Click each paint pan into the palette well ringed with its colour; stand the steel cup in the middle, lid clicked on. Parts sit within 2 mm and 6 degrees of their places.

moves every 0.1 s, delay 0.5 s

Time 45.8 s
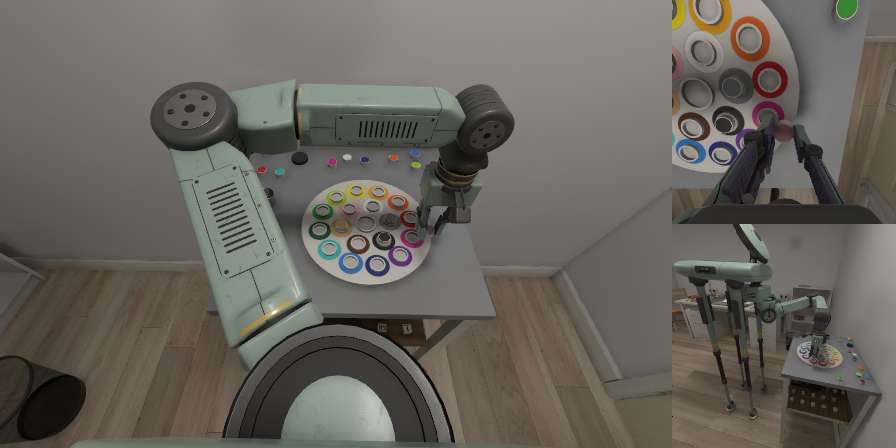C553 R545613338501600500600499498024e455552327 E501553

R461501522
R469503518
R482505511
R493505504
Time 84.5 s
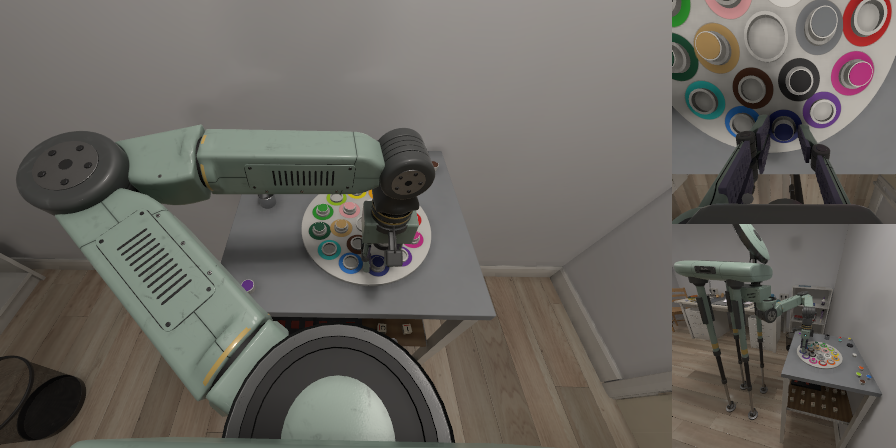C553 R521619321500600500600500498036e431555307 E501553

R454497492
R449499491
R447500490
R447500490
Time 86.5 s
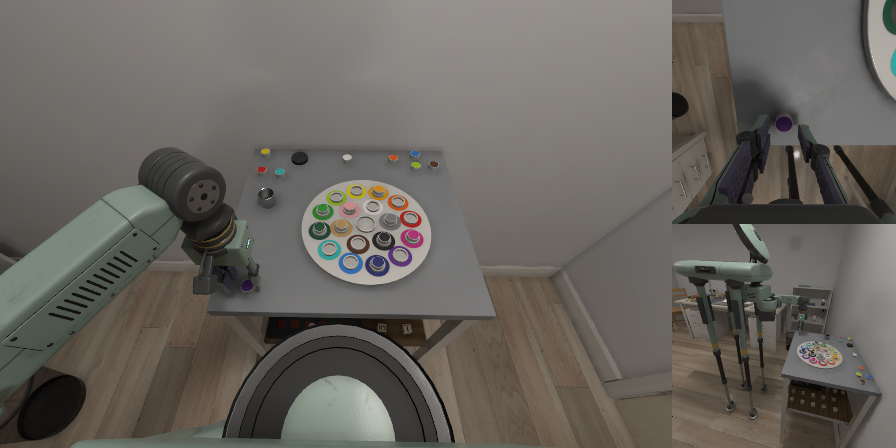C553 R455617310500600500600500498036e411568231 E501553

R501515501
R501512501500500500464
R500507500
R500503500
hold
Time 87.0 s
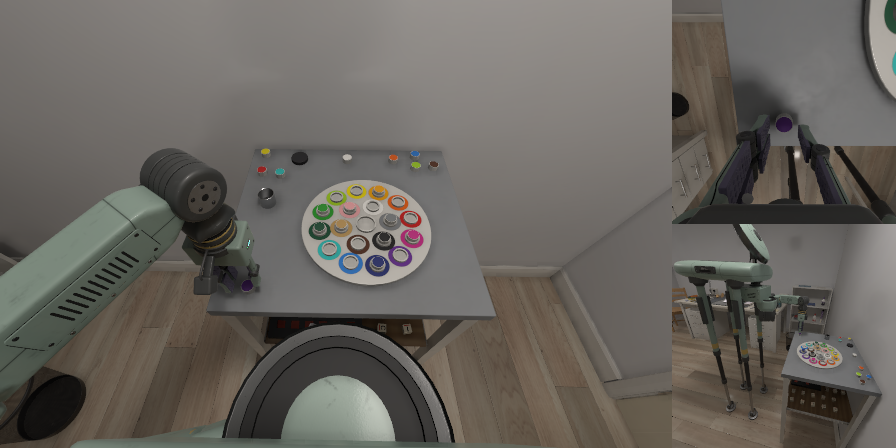C553 R455618310500600500600500498036e411568231 E501553

hold
hold
hold
hold
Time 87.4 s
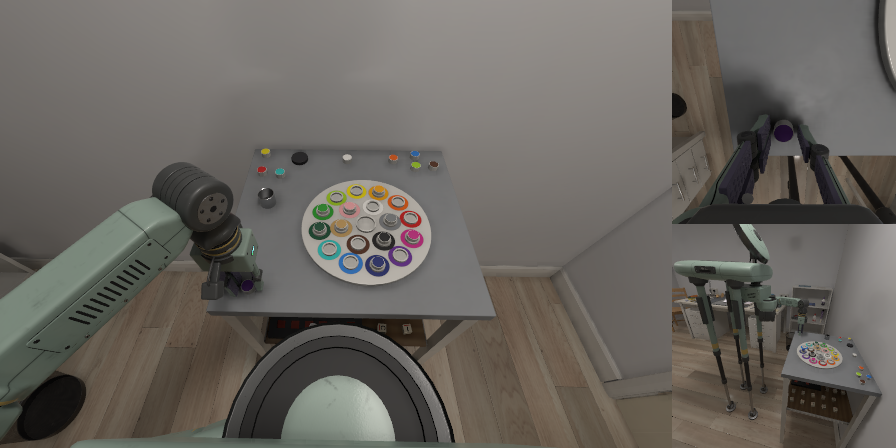C553 R455623310500600500600500498032e411571232 E501553

R500491500
R503482500
R513477503
R526479506500499500500
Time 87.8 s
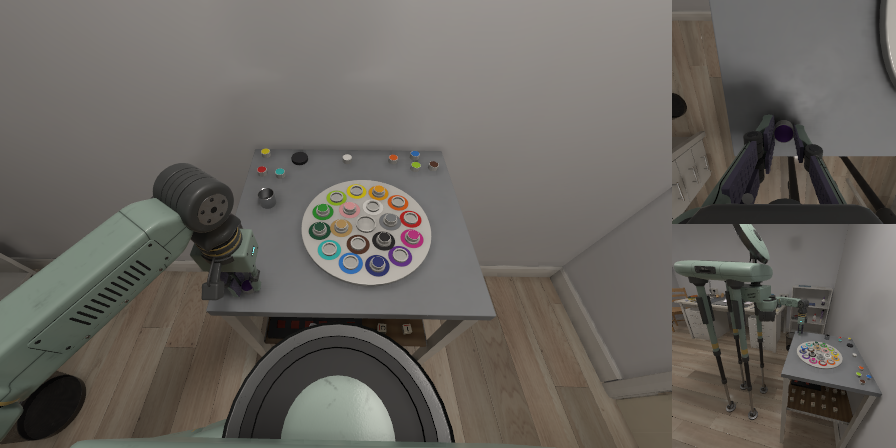C553 R455623310500600500600500498024e411571232 E501553

R539486509
R548494511
R551499512
R552500512500499499500
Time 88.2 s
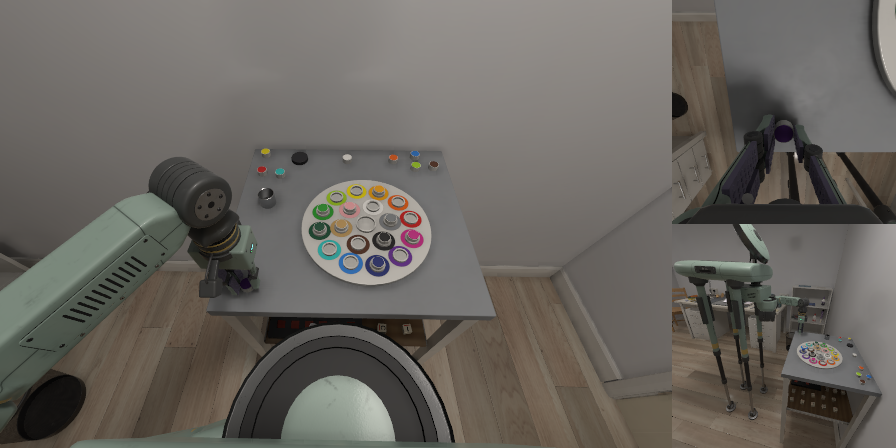C553 R456619310500600500600500498024e411569232 E501553

R552500511
R551500511e516482560
R552500512e522480561
R552500512500499499500
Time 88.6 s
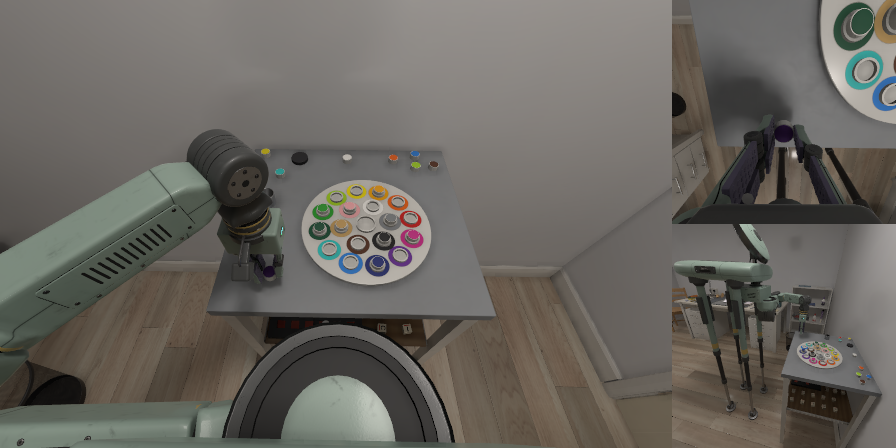C553 R470613313499600500600501499024e410562247 E501553

R552500512
R552500512
R552500512
R551500512501499499500
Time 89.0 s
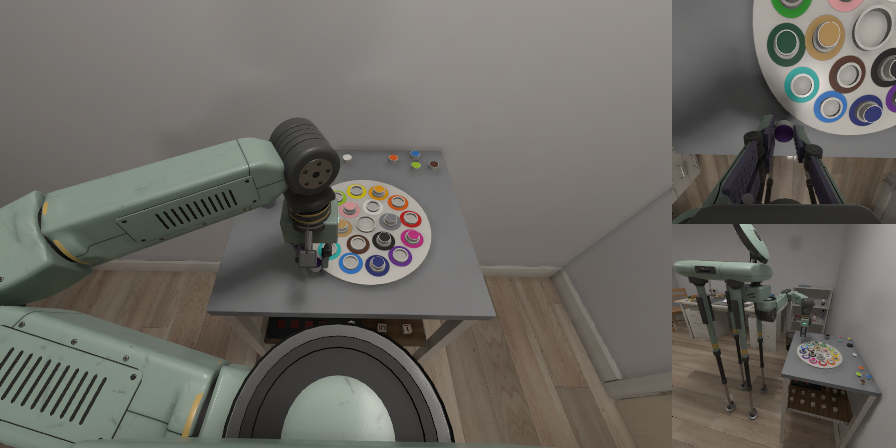C553 R489613317499600500600501499024e414554273 E501553

R542501510
R532503507
R519505505500499500500
R508506502500499500500
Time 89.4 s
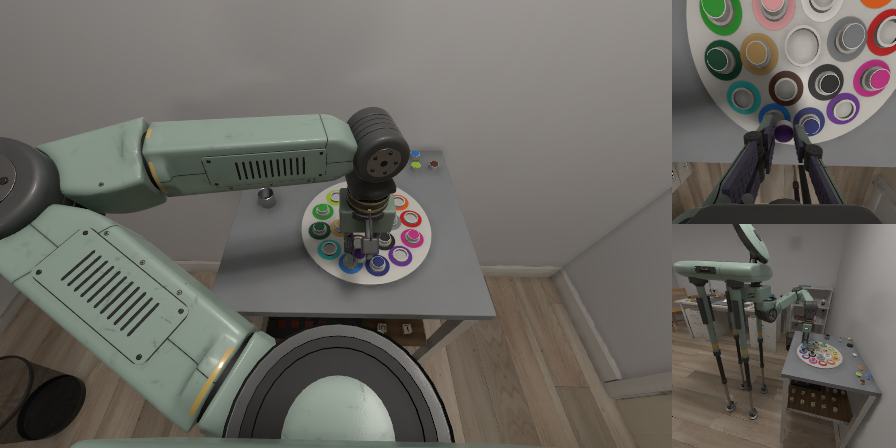C553 R513613323499600499600501500024e427547298 E501553

hold
R499502500
hold
hold
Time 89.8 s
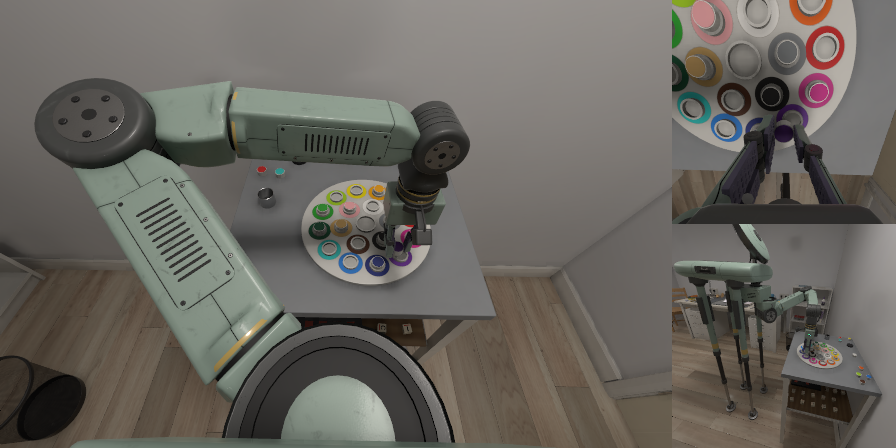C553 R532614327500600500600500501024e442544314 E501553

hold
R499505500
R499509499
R500511499
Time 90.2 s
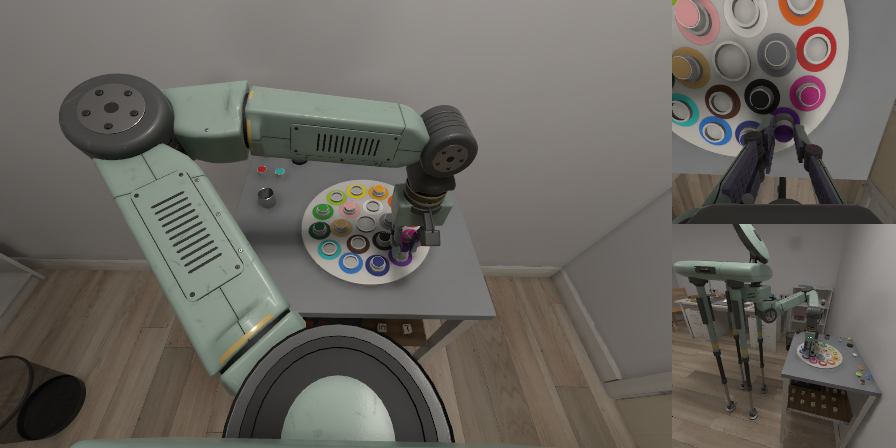C553 R534615327500600500600500502024e445544316 E501553

R501511500
R500514500
R500517500
R500518500
R500517501
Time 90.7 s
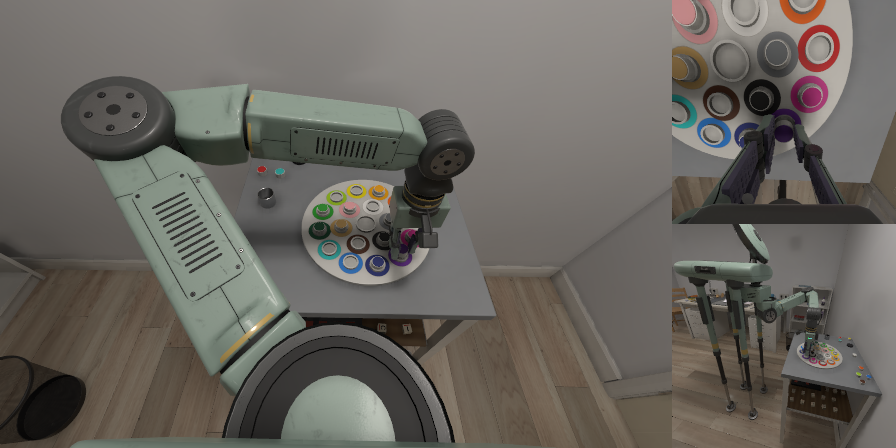C553 R533617327500600500600500502024e444545317 E501553

R499510500
R499503500
R500499500
R500497500
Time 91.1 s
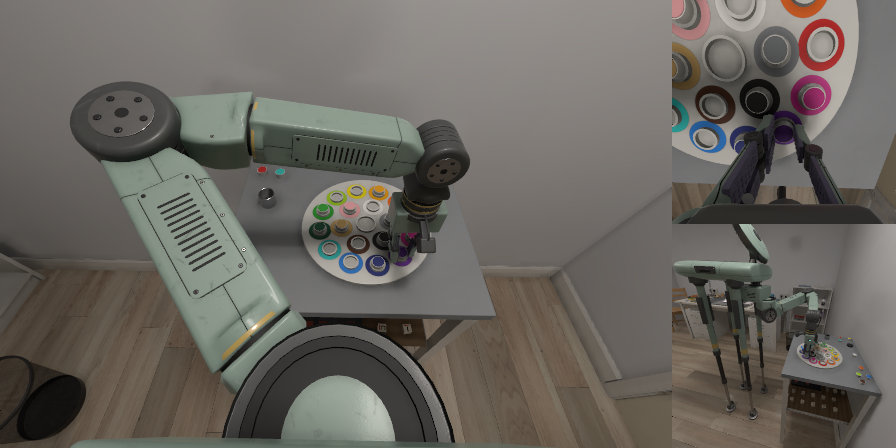C553 R534620328500600500600500502024e445547318 E501553

hold
hold
R500497500500500500512
hold
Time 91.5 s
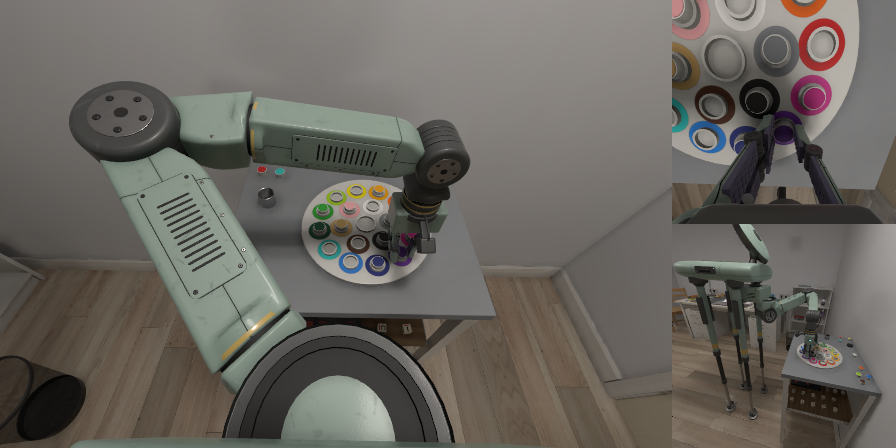C553 R534620327500600500600500502024e444546317 E501553

hold
hold
R500499501
R500492501
R501485505
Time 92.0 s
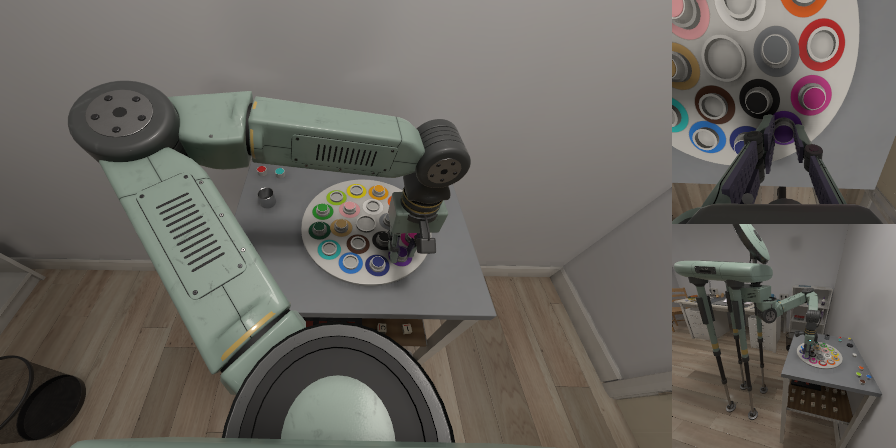C553 R534620327500600500600500502024e444546317 E501553

R505486518
R509491532
R512497542500501500500
R514500548500501500500
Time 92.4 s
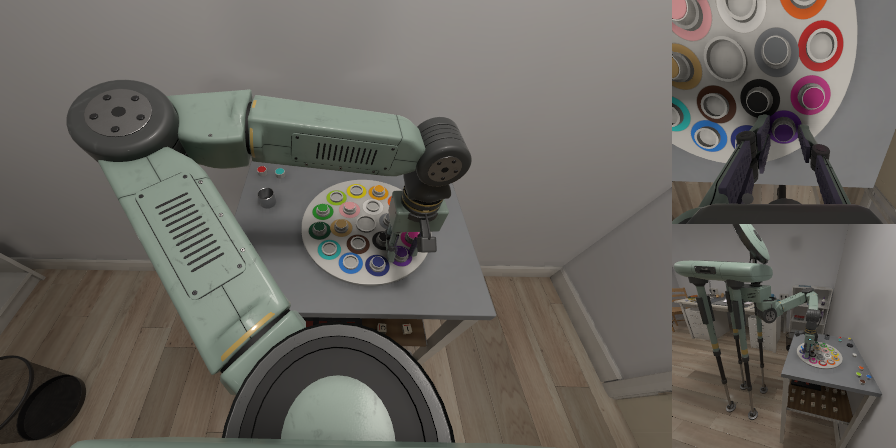C553 R534619327500600500600500502036e444546317 E501553

R515501549500501500500
R514500549
R514500550501501500500
R514500549
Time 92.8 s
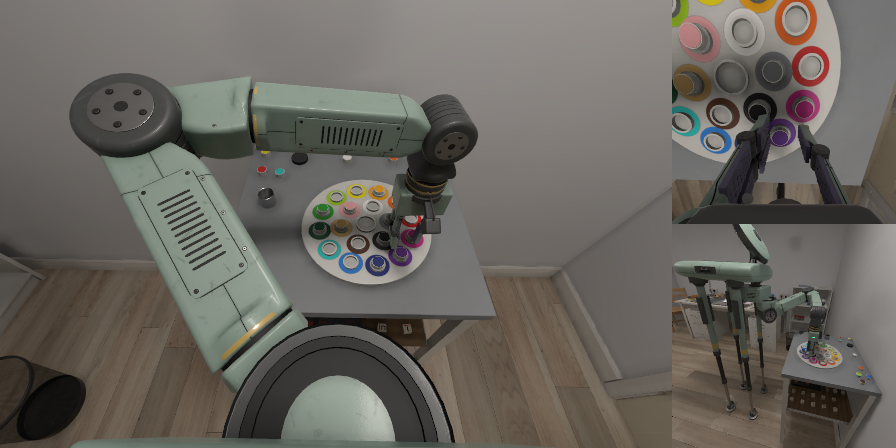C553 R535614332500600500600500502036e447545318 E501553

R515500550
R515500551501501500500
R514501549
R514501550
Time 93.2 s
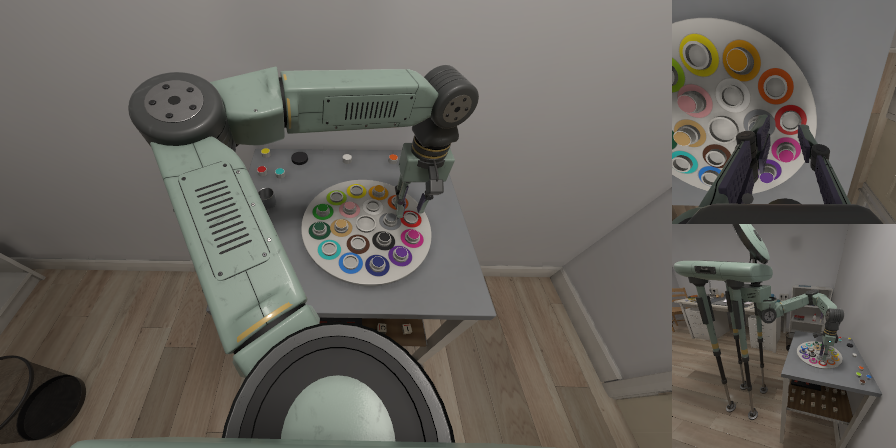C553 R541614354500600499600500501036e456548326 E501553

R514501546
R511502539501501500500
R509504529
R506507519
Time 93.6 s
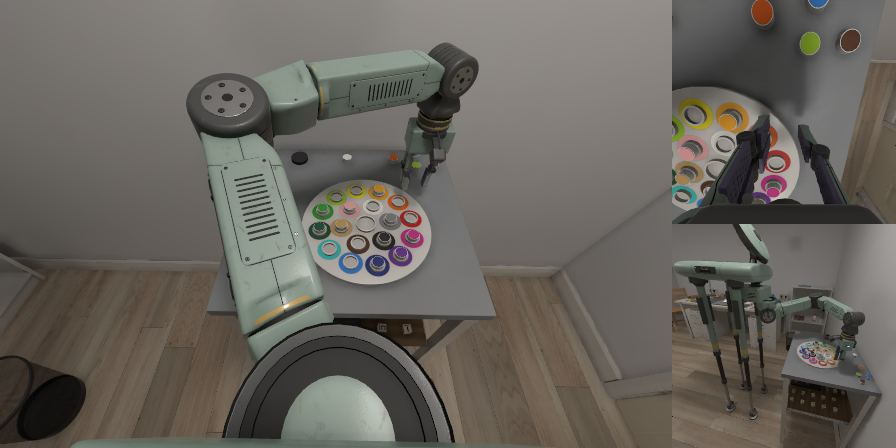C553 R547614375500600499600500500036e468551332 E501553

R503506510
R501504504
R500502501
R500501500501501500500
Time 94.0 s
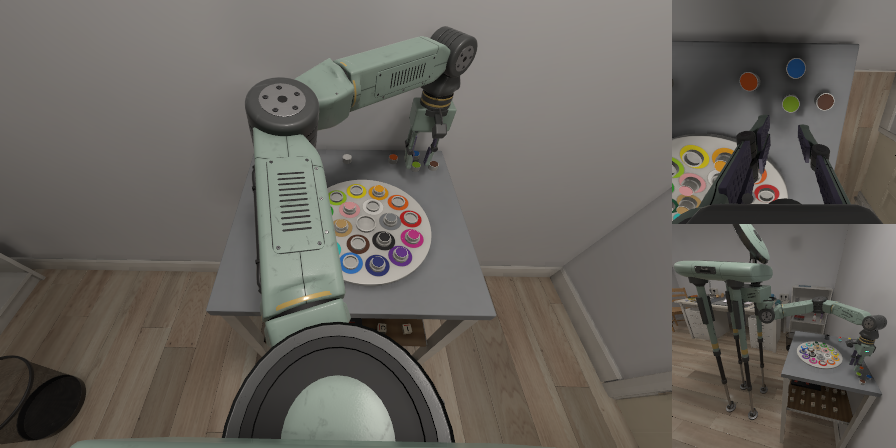C553 R553614394500600498600500499036e483555338 E501553

hold
hold
R501507500
R502513500
